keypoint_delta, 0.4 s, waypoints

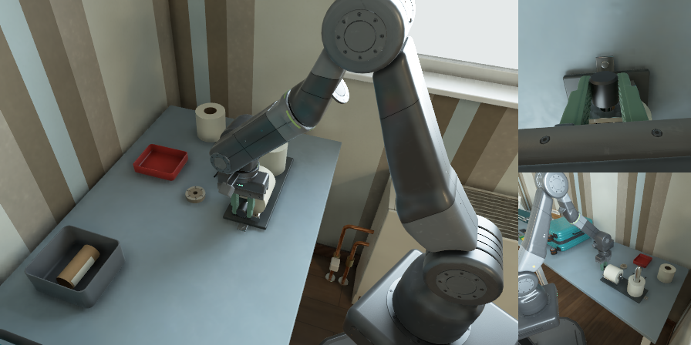R -15 700 634, -1 100 -1, -95 0 30, 26. Camera 1530, 2 67 74, 100 -4 0

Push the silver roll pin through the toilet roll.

R504500514490500507514501500
